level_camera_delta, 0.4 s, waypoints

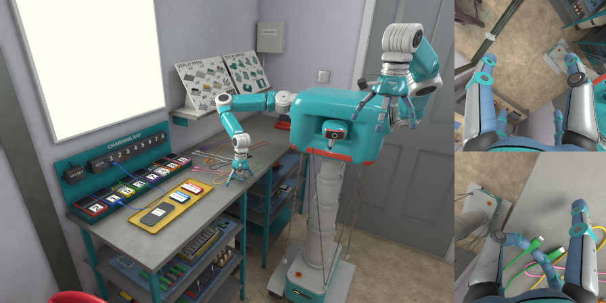R 51 726 1210, -4 100 -3, -65 -1 76, 7, tips 0 -10 110, 82 0 119, 0 11 110, -88 0 115. L 431 255 739, -1 100 0, -84 -1 55, 126, tips 0 73 123, 73 0 123, 0 -73 123, -73 0 123. Base. Camera 741, -1 42 91, 100 2 0

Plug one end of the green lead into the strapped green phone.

R481475494492553517493t500511492i494500503m500483487r508500505 L500500500m500500500 B500500500
